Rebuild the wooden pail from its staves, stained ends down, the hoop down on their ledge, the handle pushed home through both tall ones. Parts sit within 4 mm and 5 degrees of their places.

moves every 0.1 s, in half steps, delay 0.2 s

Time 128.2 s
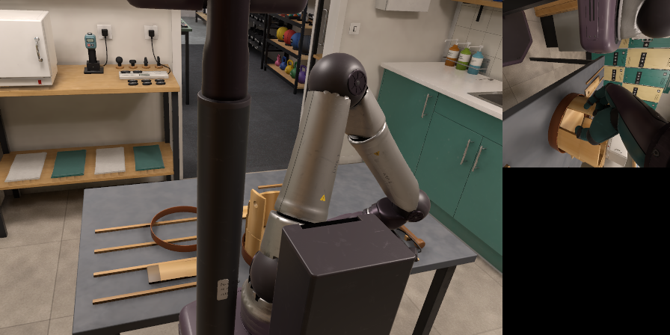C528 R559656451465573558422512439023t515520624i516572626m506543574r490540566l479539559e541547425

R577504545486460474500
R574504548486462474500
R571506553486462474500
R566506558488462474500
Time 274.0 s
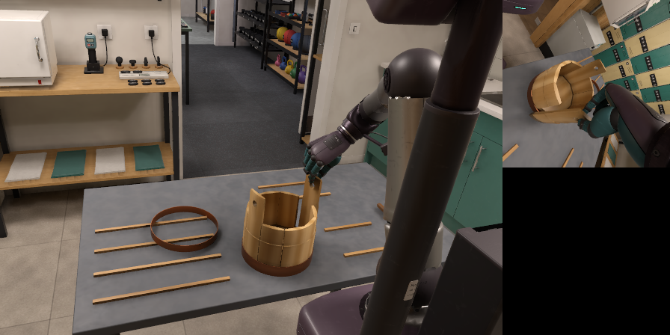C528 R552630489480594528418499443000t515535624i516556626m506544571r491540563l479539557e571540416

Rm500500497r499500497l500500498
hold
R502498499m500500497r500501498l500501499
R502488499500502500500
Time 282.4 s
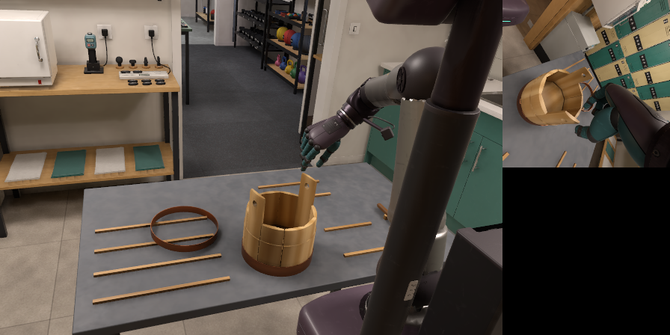C528 R549618485480594527416498446039t514512627i515585628m505547597r490538582l479536569e574538408

Rm501525502r501542505
Rm501510499r501516498l500524495
Rr500508499l501507497
R488504507502506500500t500511501i500484501m500488500r500489500l500479505
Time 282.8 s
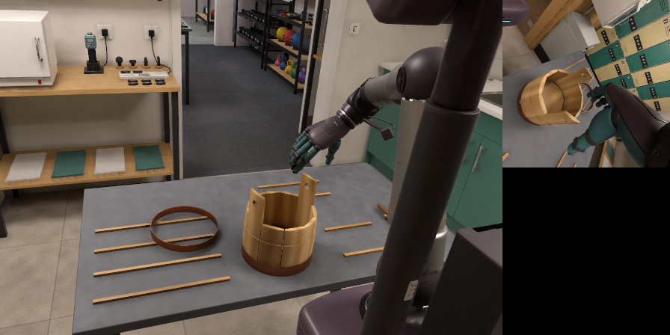C528 R549618485480594527416498446096t515488623i520606624m504603625r487602622l472598605e574538408

R464514526502514499500m500487500r500489500l500494503
R433524545504524499500t499514500i500487500m500487500r500490499l500495502
R408532559506534500500t499512500i500489500m500488500r500490499l500493500
R389534564506540501500t500513500i500487500m500488500r500488500l500485501
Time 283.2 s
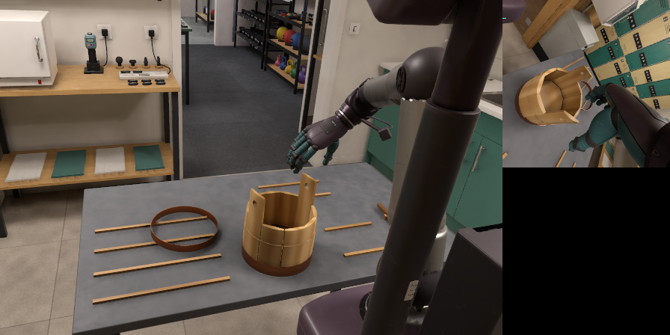C528 R545620488481594528414498450079t516498624i521591625m504594625r488594622l472590609e572538409

R381534562505546503500t500514500i500488500m500488500r500488500l500487500
R374534558505548505500t500512500i500488500m500488500r500488500l500489500
R371534552504550509500t500510500i500489500m500488500r500488500l500495500
R371534543503550511500t500509500i500495500m500490500r500488500l500495500
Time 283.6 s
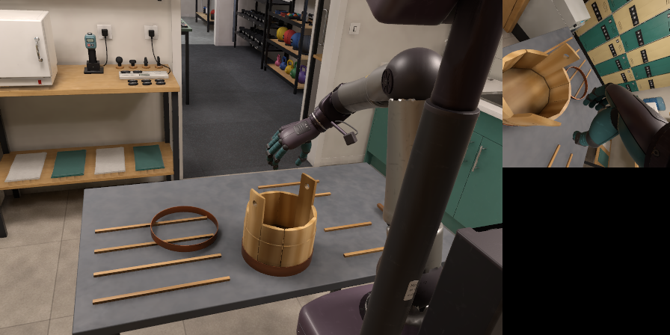C528 R528625499489593534405499470049t515514624i521577625m504580625r487581622l472576609e567540413

R373532536503552513500t500507500i500496500m500495500r500495500
R378530526500552515500t500503500m500497500r500496500
R382530517500552516500t500499500i500499500m499500500
R388528509499550518500t500504499i500497499m500498500
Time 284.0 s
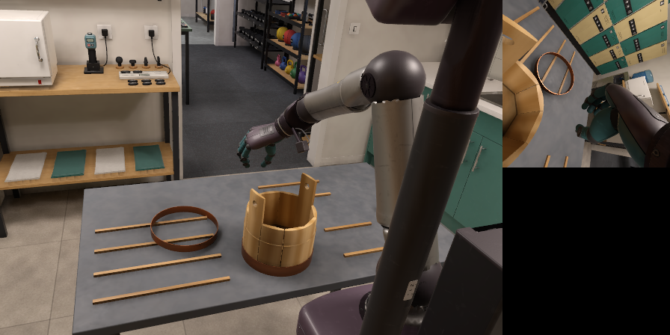C528 R507631506494593537400494498029t515524624i521569625m504568625r487569622l472570609e559543416

R394528502499550520500t501500500i500499500m500501500
R400528495497550520500t500504500i500498500m500499500
R406530488497548520500t500505499i500498500m500499500
R418528483497544520500t500501500i500501500m500499500
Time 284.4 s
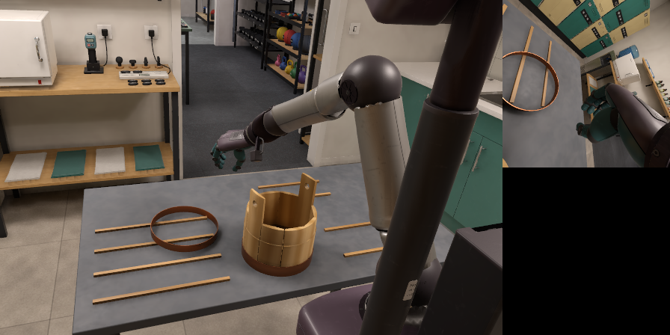C528 R491636508496593538404486523026t515526624i521566625m504567625r487568622l472570609e553545417

R435526479498540516500e478512513
R449522481498534514500t500497501m500501500e508508535
R456518478498532514500e519508546
R453518474498536516500e508514541
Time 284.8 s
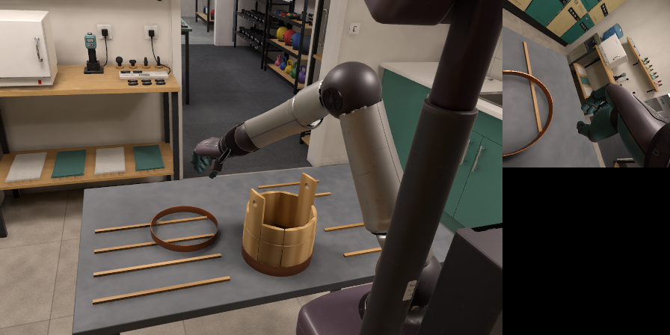C528 R475641506496593537416477549024t515528624i521567625m504567625r487567622l472570609e546548419

R447522464499542518500
R448530454499546520500
R452534446499546520500
R462534441501548521500
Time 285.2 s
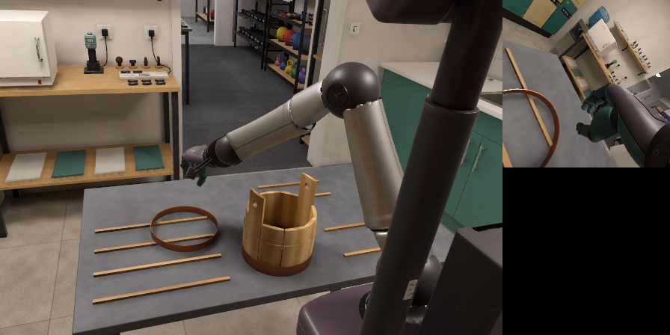C528 R468645502496593536428472564026t515526625i521567625m504568625r487567622l472570609e547550423

R469534434501548521500
R475534428503548519500
R485536422506548518500
R495536414508548518500
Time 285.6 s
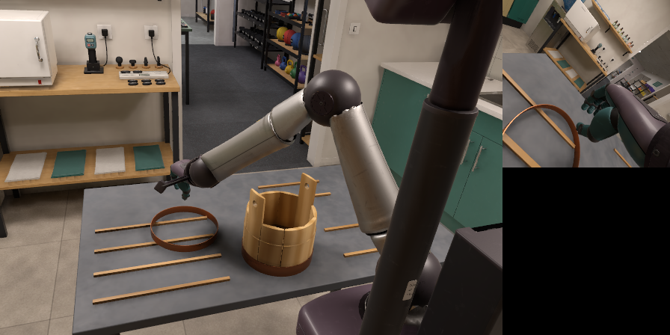C528 R460651492494592538455464582026t515526625i521567625m504568625r487567622l472570609e537554421

R503538406510548517500
R513538400512548518500
R521540402515544514500
R522542423512534511500
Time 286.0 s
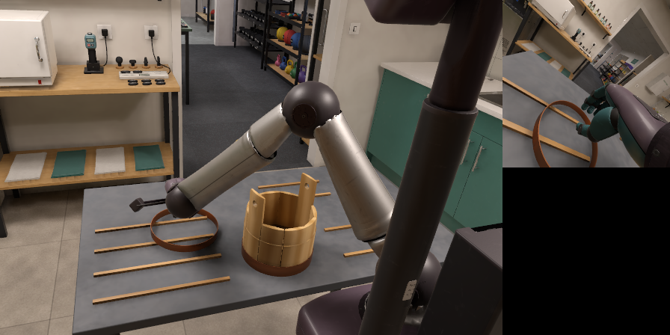C528 R459657478496590543483457589026t515526625i521567625m504568625r487567622l472570609e527559416

R518542447509524506500
R511530474
hold
hold
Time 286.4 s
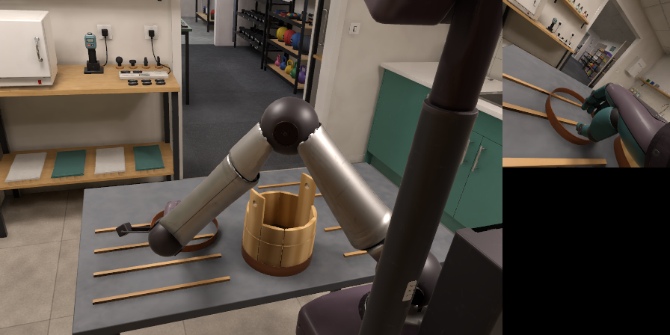C528 R461663467498587549501451587026t515526625i521567625m504568625r487567622l472570609e521563411

hold
hold
R502498499
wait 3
R498520501501504502500
R493542502503508503500
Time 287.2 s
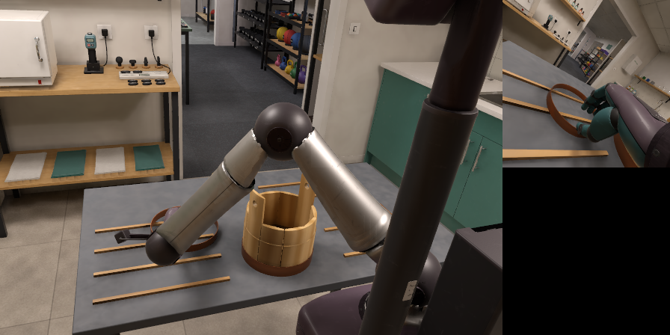C528 R462665466500587550504450587026t515526625i521567625m504568625r487567622l472570609e519565411

R493556502501510502500
R496552501501508502500t500506500i500495500m500495500r500495500l500495500
R500536500
R502520500t500506500i500495500m500495500r500495500l500495500
